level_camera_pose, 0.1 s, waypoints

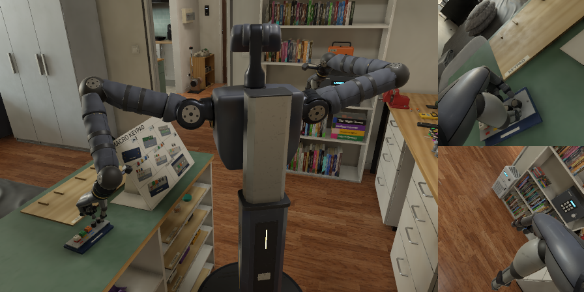R 458 425 1522, 0 100 0, -14 0 99, 96, tips 15 -12 123, 21 106 124, 4 106 125, -13 107 122, -28 104 102. L -436 661 882, -3 100 2, 91 3 -41, 12, tips 15 -28 124, 15 -66 125, 6 -43 71, -10 -41 64, -22 -39 57. Base. Camera 714, -1 41 91, 100 2 0
R614606630500600500486500599096t500500500i500500500m500500500r500500500l500500500 L391665471497600502591503459012t500500500i500500500m500500500r500500500l500500500 B500500500

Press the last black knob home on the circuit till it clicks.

R615606630 L391663471500600500591500459006t500496500i500504500m499500503r500501502l501500504 B501500500
